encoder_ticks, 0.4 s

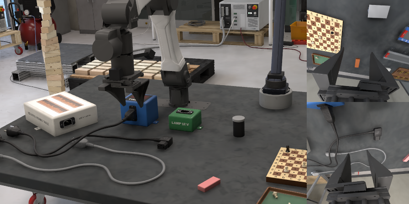R joints -2 17 84 76 90 -1, 378 -311 122, 5 0 -100, 1 100 0, 48. L joints 1 25 72 83 91 1, 398 297 129, 0 2 -100, -1 100 2, 75. Camera 1525 255 584, -86 -38 -34, -38 92 -7
2027,2241,3008,2909,3073,2033,48,2056,2336,2864,2995,3082,2065,75

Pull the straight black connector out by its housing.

1928,2121,3200,2856,3075,1965,48,2056,2336,2864,2995,3082,2065,75
